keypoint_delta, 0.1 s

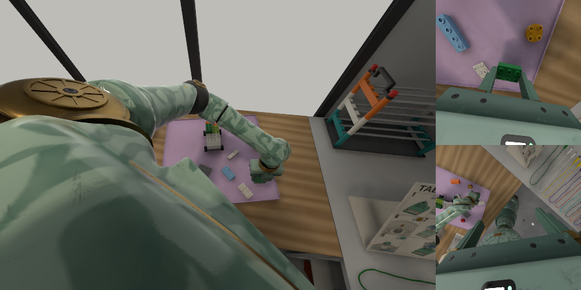R 346 165 71, 0 100 0, 68 0 -73, 110. L 173 627 257, 0 100 0, 100 0 0, 46. Base. Head 47 56. Camera 686, 0 83 56, 100 0 0

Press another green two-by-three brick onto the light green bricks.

R500500500 L469479542488501515513501486 B500500500 E500500
